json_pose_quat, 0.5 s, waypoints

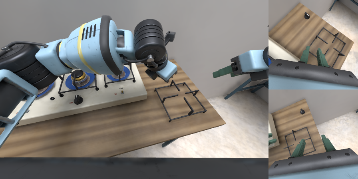R 461 -324 177, 49 4 -87, 8 -100 0, 56. L 495 -119 128, 33 -41 -85, -78 -62 -1, 26. Base. Head 0 52. Camera 201 0 419, 62 0 -79, 0 -100 0
{"right": {"position": [0.461, -0.324, 0.177], "rotation": [0.008, -0.966, -0.039, -0.255], "gripper": 0.056}, "left": {"position": [0.495, -0.119, 0.128], "rotation": [0.118, 0.865, -0.420, 0.249], "gripper": 0.026}, "base": [0.000, 0.000, 0.000], "head": [0.002, 0.908]}

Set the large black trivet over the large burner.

{"right": {"rotation": [0.008, -0.966, -0.039, -0.254]}, "left": {"position": [0.443, -0.177, 0.098], "rotation": [0.165, 0.760, -0.590, 0.217]}, "head": [0.005, 0.908]}
